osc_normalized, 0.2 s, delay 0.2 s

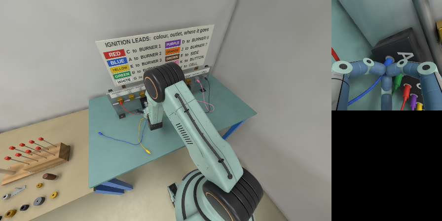R 608 106 889, 91 -1 -42, 20 -87 45, 4, tips 0 -11 132, 6 3 132, -11 6 132. Base. Camera 38 181 1547, 58 -24 -78, -38 -92 0

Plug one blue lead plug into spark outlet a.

[0.000, 0.000, 0.000, 0.000, 0.000, 0.000, 1.00, 0.000, 0.000, 0.000, 0.000, 0.000, 0.000, 0.000, 0.000, 0.000, 0.000, 0.000, 0.000]
